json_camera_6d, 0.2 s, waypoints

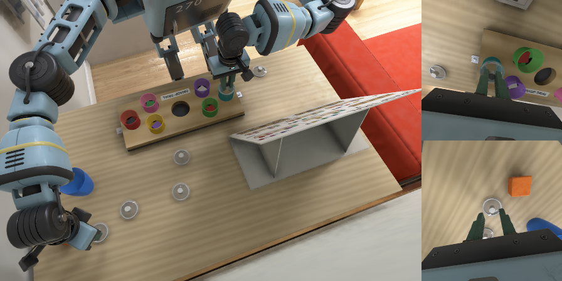R -315 240 635, 0 41 91, -90 -39 18, 33. L 53 -183 792, 0 41 91, -94 30 -13, 15. Base. Camera 732, -1 -41 -91
{"right": {"position": [-0.315, 0.240, 0.635], "rotation": [-0.427, 0.825, -0.370, -0.904, -0.389, 0.176], "gripper": 0.033}, "left": {"position": [0.053, -0.183, 0.792], "rotation": [0.331, 0.862, -0.383, -0.943, 0.303, -0.134], "gripper": 0.015}, "base": [0.000, 0.000, 0.000]}

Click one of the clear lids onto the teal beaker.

{"right": {"position": [-0.315, 0.239, 0.635], "rotation": [-0.427, 0.825, -0.370, -0.904, -0.389, 0.176], "gripper": 0.033}, "left": {"position": [0.053, -0.178, 0.802], "rotation": [0.332, 0.862, -0.383, -0.943, 0.303, -0.134], "gripper": 0.000}, "base": [0.000, 0.000, 0.000]}
